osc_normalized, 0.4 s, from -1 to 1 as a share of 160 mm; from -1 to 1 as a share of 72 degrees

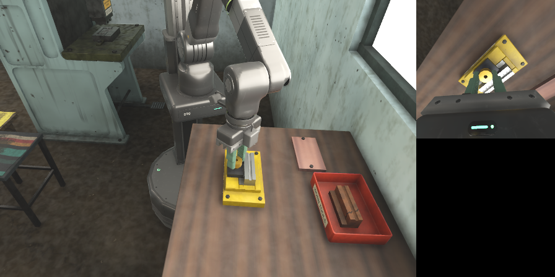R 589 -41 70, 1 0 -100, -47 88 0, 29. Camera 1046 -267 568, -73 24 -65, 31 95 0

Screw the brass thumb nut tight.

[0.000, 0.000, 0.000, -0.004, 0.004, -0.650, 1.00]
